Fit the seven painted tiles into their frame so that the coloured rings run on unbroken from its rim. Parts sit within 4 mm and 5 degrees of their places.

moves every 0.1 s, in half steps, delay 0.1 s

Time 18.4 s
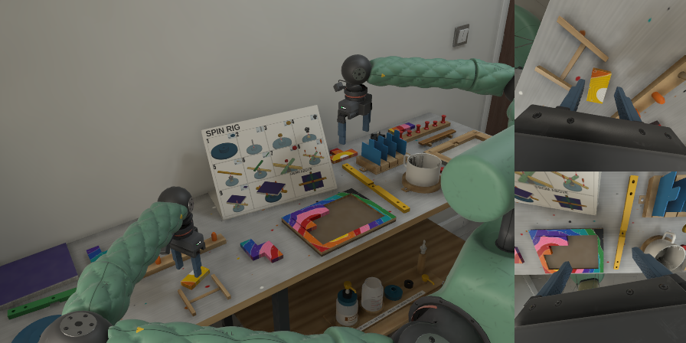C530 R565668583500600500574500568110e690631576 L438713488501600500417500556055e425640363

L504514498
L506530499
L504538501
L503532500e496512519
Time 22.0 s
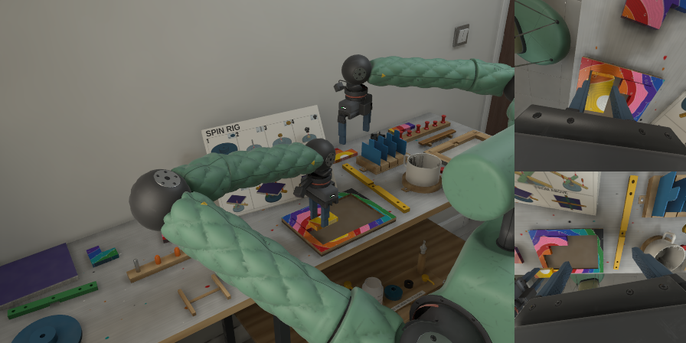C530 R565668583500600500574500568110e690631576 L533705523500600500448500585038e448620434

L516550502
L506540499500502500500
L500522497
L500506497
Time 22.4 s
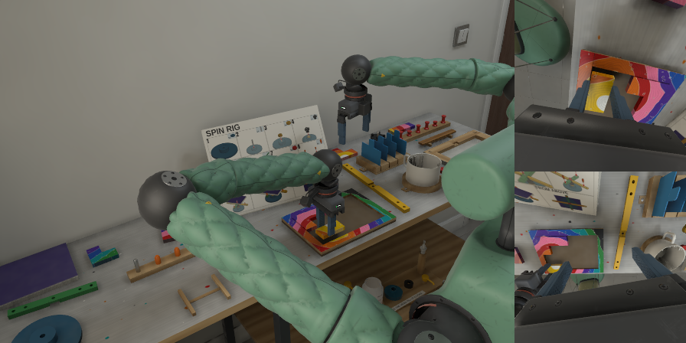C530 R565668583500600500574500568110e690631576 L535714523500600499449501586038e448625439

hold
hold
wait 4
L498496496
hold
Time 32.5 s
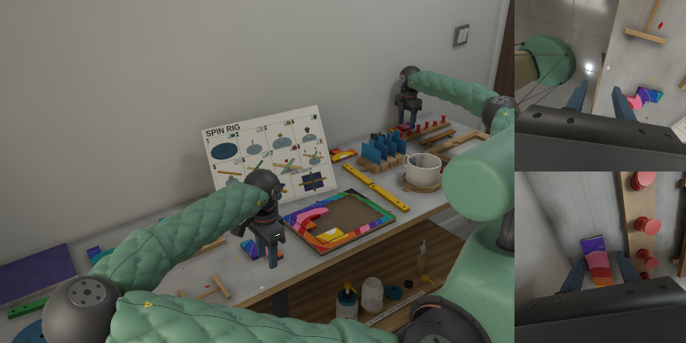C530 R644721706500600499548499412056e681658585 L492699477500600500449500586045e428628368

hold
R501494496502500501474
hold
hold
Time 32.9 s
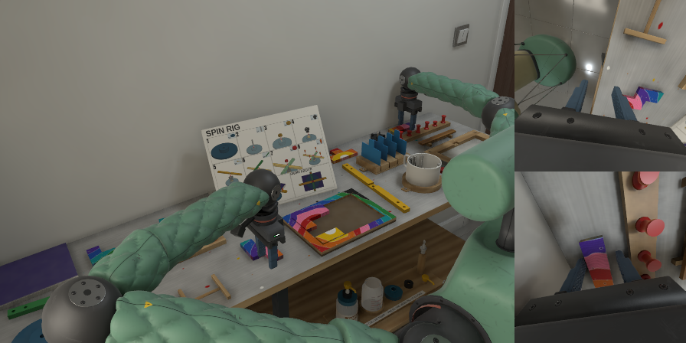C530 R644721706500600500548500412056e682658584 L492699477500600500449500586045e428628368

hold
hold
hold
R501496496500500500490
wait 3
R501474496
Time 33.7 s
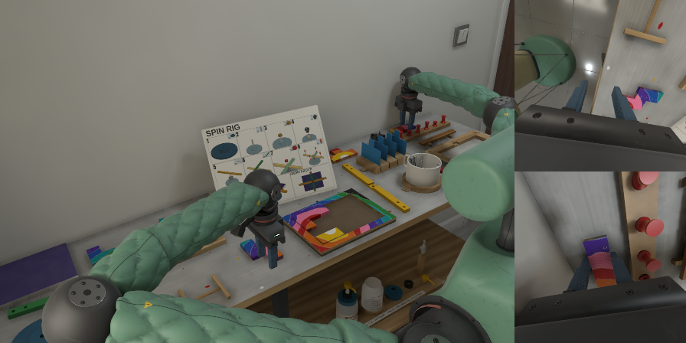C530 R644721706500600500548500412038e682658584 L492699477500600500449500586045e428628368

R498450493
R491418481
R484398464e505458494
R469386430
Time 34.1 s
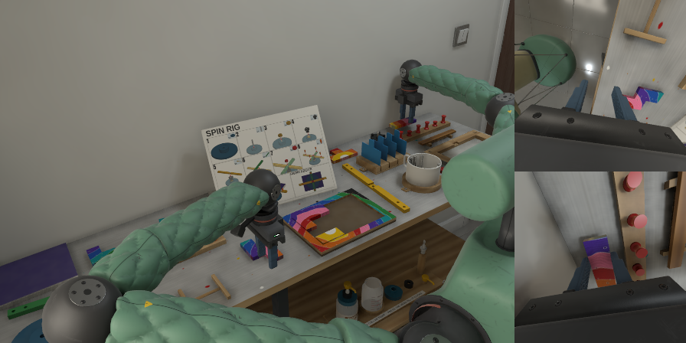C530 R642708703500600500548500412038e686652583 L492699477500600500449500586045e428628368

R454384400
R444390380
R440398372497498500500
R437424370
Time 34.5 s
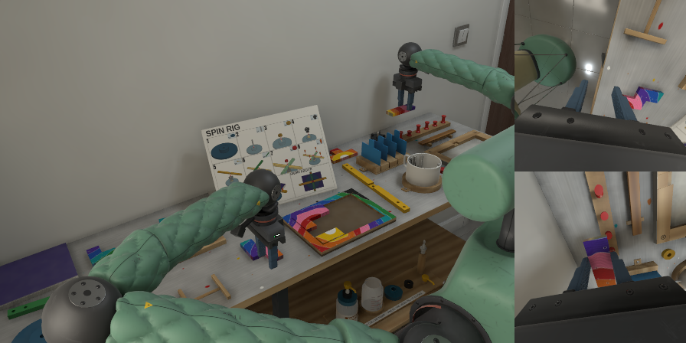C530 R632686681500600501549501413038e701646575 L492699476500600500449500586045e428628368

R435450368e536494482
R435476366
R436490367
R439498366
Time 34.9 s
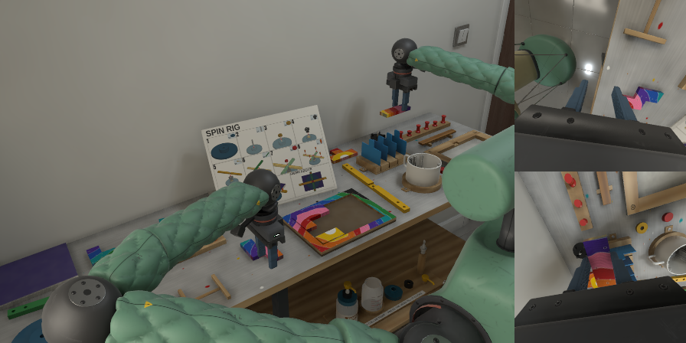C530 R619680655500600501549500413038e711647570 L492699477500600500449500586045e428628369

R435498366497498500500e512504494
R435498366e505496496
R435496366e497494500
R436496364e493494502
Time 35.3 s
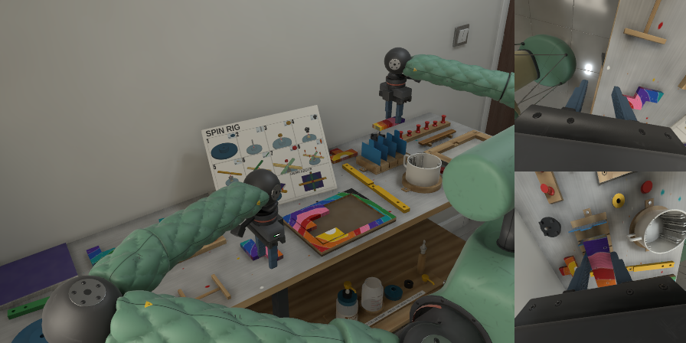C530 R606679628500600500550500413038e715648568 L492699477500600500449500586045e428628369

R438498368e486488505
R435500366e479484509
R437498370500498500500e475480511
R435498366e468476514
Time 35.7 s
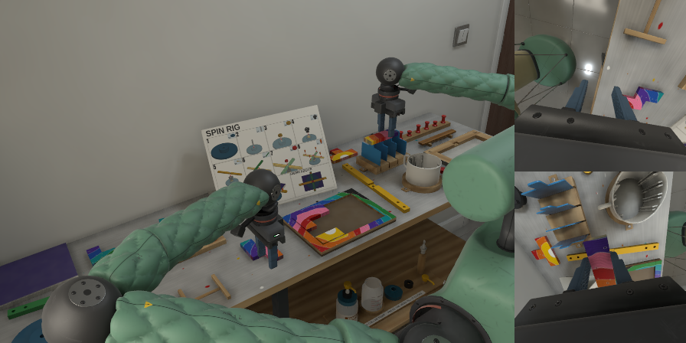C530 R594680602500600501550500413038e714645569 L492699477500600500449500586045e428628369

R435496366e459466515
R435498366e451462516
R435498368e445456517
R436498367497498500500e437454518
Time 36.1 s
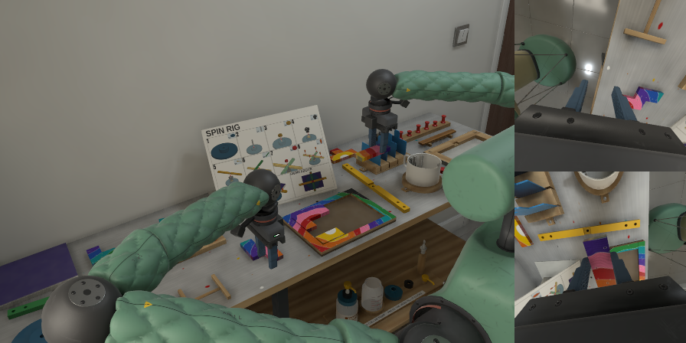C530 R581680575501600501551501414038e706638571 L492699477500600500449500586045e428628369

R436496367e427448518
R439498374e423448518
R443502384e422450515
R454522407e429468515
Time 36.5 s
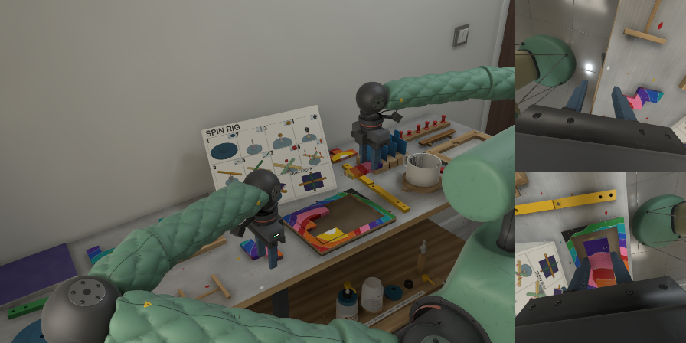C530 R569680551501600501551500414038e693627573 L492699477500600500449500586045e428628369

R466544428e441486516
R479560457e458504517
R489568477e468516516
R497570490e480526517
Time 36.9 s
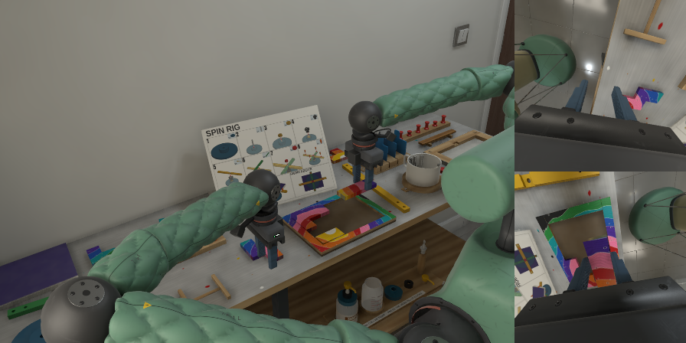C530 R564691541501600500551500414038e684627576 L492699477500600500449500586045e428628369

R501570496e484526515
R501568498e487526515
R501570498e484528515
R500562497e482526514
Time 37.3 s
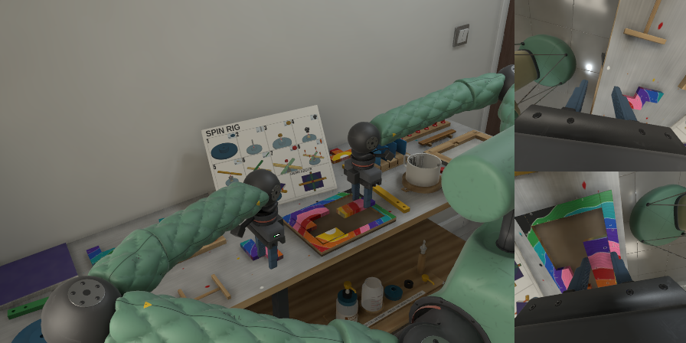C530 R564706541500600500551500414038e682632579 L492699477500600500449500586045e428628369

R501554498e483522513
R501530498e487514508
R501508498e492506504
Re493502502
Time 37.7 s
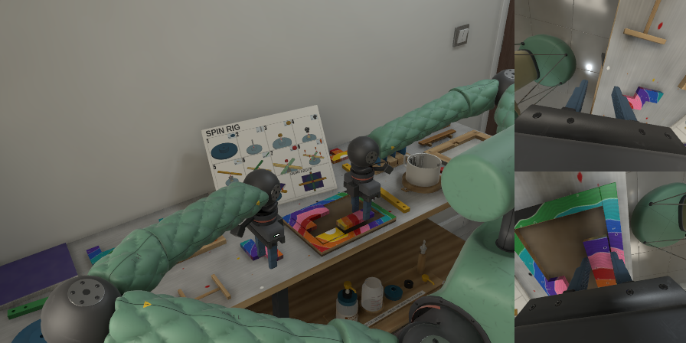C530 R564714541500600500551500414038e681635580 L492699477500600500449500586045e428628369

hold
R500496497
hold
hold
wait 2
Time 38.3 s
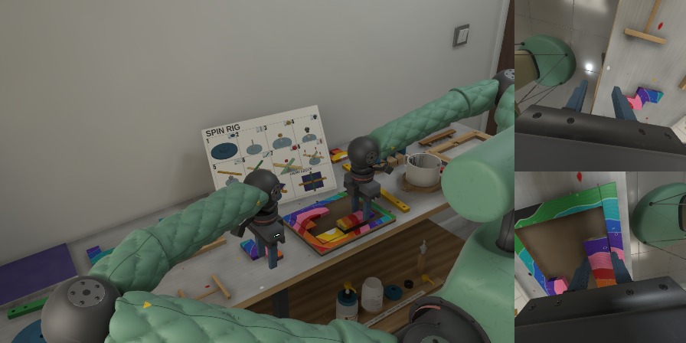C530 R564714540500600500551500414038e681634580 L492699477500600500449500586045e428628369

hold
R500498500
R502500501
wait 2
R500496497
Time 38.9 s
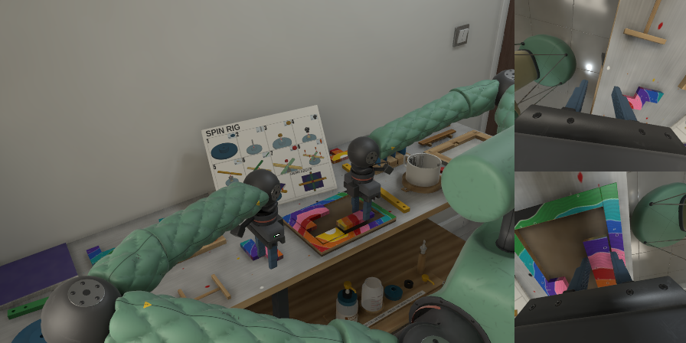C530 R564714541500600500551500414038e681635580 L492699477500600500449500586045e428628369

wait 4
R502500497
R504506498
R502512497500498500500
R501516498
R499516494
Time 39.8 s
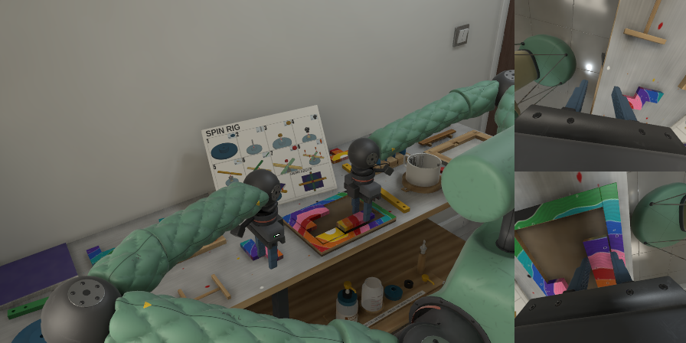C530 R564716541500600500552500415038e681636580 L492699477500600500449500586045e428628369

R499514492
R499508492
hold
hold
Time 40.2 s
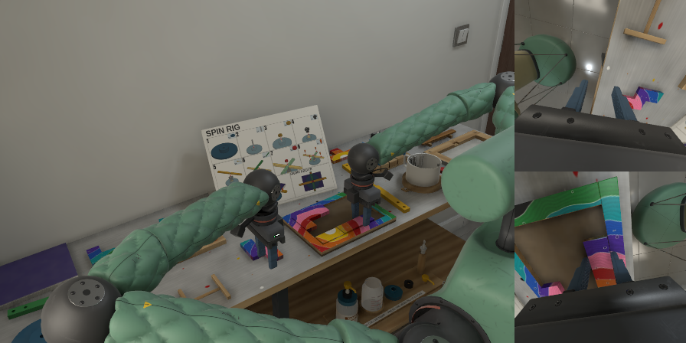C530 R564719540500600500552500415038e680637581 L492699477500600500449500586045e428628369

hold
R502496497500500500510
R502496497500500500507
hold
hold
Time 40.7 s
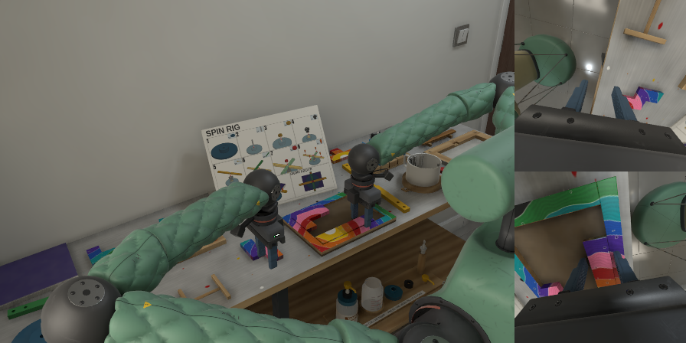C530 R564719540500600500552500414045e680637581 L492699477500600500449500586045e428628369

R498486499
R498466499e497486498
R503438510500498500510e510478490
R509414529500496500500e525482486
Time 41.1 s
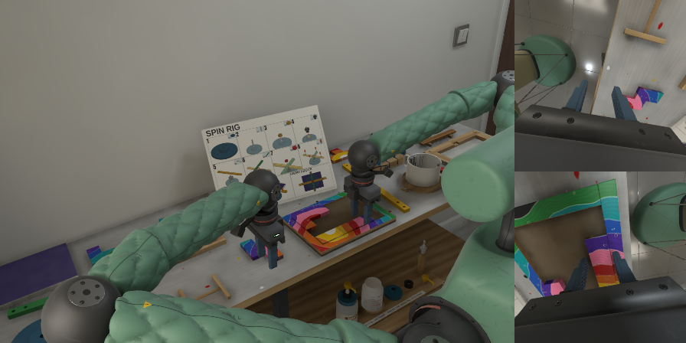C530 R564713540500600500552500415048e681634580 L492699477500600500449500586045e428628369

R516414559500488500500e541494485
R523436591501474498500e545510489
R529468616502460497500e543524492
R528488627502450497500e535532496
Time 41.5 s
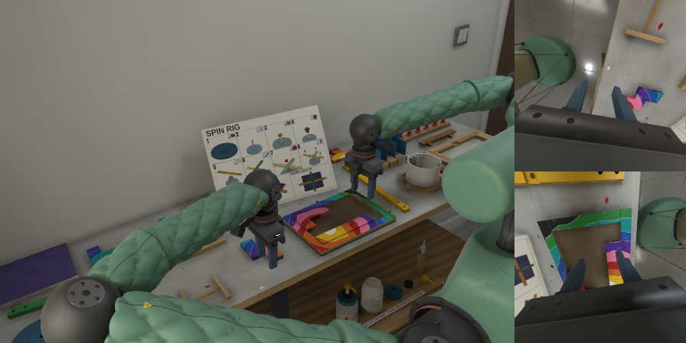C530 R568700557501600500566500424055e692636576 L492699476500600500449500586045e428628369

R526494631504446498500e527528497
R522498630505444496500
R516498631507444498500
R509498630507444498500
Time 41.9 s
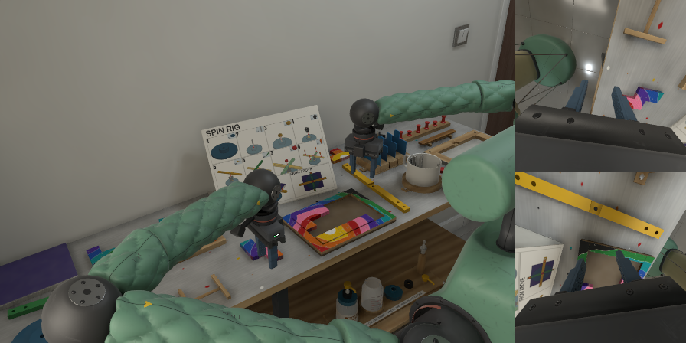C530 R573700584502600503589499455055e698641576 L492699477500600500449500586045e428628369

R502498633506444499500e483510510
R493498631506442499500e468502514
R483498629507444500500e455496517
R470498629507444500500e443494520
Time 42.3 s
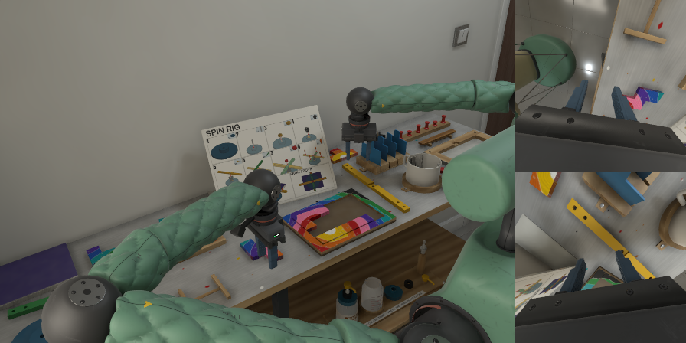C530 R572700611500600506600500493055e695643577 L492699477500600500449500586045e428628369

R461498625507444500500e431494524
R453496622507444500500e419496525
R455496623506446502500e417498526
R466498621506450502500e421504524
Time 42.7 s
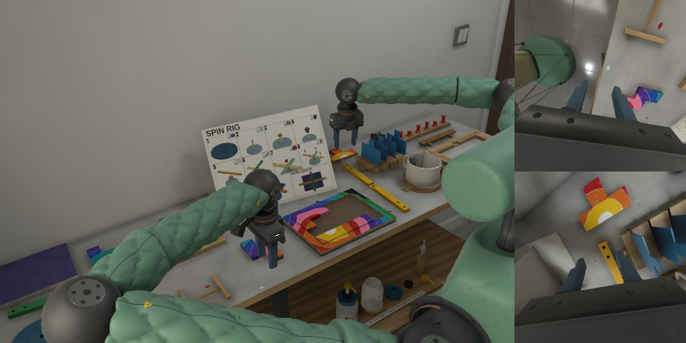C530 R564700637497600509595500531055e682642581 L492699477500600500449500586045e428628369

R481500615506460502500e427508521
R495508595504474501500e444516516
R505522571504486501500e459518512
R510542544e472524512
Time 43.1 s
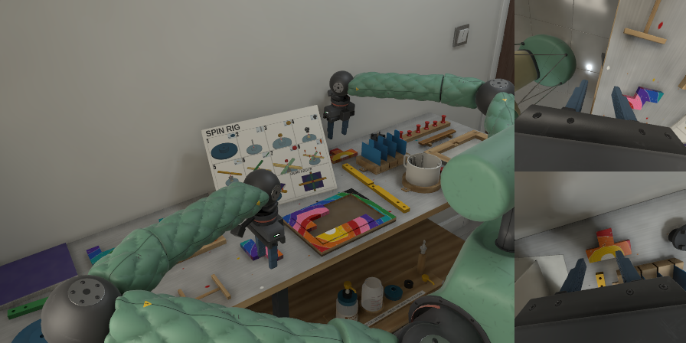C530 R562702657494599510587500550055e673644584 L492699477500600500449500586045e428628369

R509552521e480526510
R504552505e481520509
R501538498e482516507
R498516496
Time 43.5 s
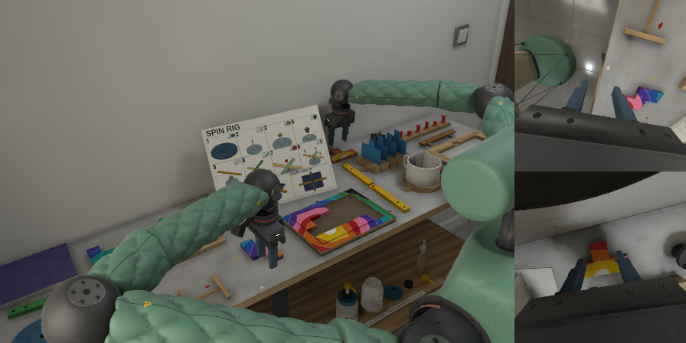C530 R563713660494599510586500551055e673647585 L492699477500600500449500586045e428628369

hold
hold
hold
hold
R501514496
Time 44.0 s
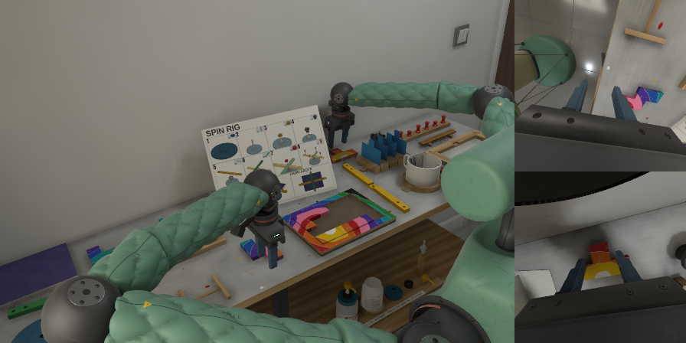C530 R563713660494599511586500550055e673647585 L492699477500600500449500586045e428628369

R500530493500502500500
R502538494
R500528497
R500516497
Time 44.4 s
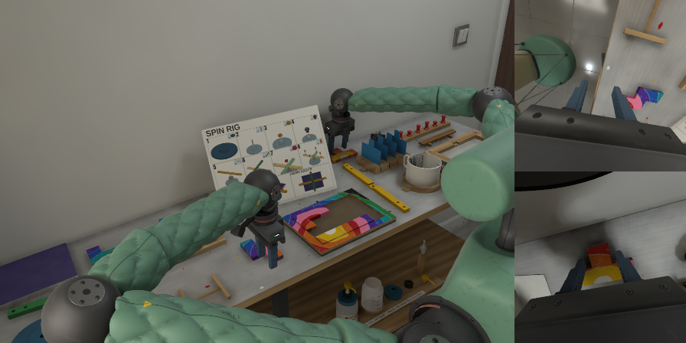C530 R564720660494599510587500550055e673650586 L492699477500600500449500586045e428628369

hold
hold
R500494497500500500475
hold
